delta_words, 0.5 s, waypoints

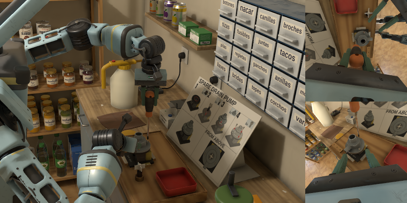R -55 720 1200, 31 53 79, 93 0 -36, 55. L 8 599 1296, -1 100 1, -100 -1 -4, 33. Base. Camera 877, 1 42 91, 100 -3 0

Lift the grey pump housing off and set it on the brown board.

R down 1 tipaway 0 L left 11 up 1 away 18 tipnear 1 cw 59 close 33 B500500500
